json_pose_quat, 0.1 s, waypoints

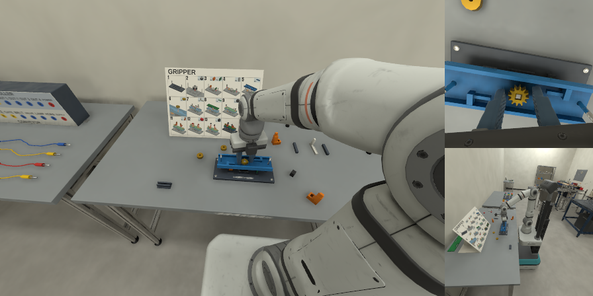R 377 103 69, 1 0 -100, 26 -97 0, 35. Base. Camera 3 157 524, 68 6 -73, 8 -100 0
{"arm": {"position": [0.377, 0.103, 0.069], "rotation": [0.001, -0.991, -0.131, -0.004], "gripper": 0.035}, "base": [0.000, 0.000, 0.000]}

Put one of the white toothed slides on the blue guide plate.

{"arm": {"position": [0.390, 0.078, 0.100], "rotation": [0.002, -0.985, -0.174, -0.005], "gripper": 0.036}}
